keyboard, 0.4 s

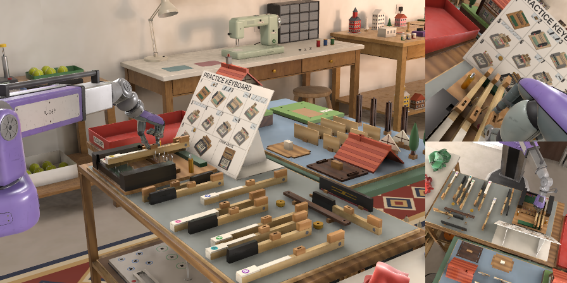R -221 619 1870, 0 100 0, 84 0 55, 3, tips 15 32 122, 15 67 123, 7 33 70, -8 29 64, -17 31 56. Base. Camera 714, -1 31 95, 100 4 0

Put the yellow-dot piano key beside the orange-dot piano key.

> a1 f9 x3
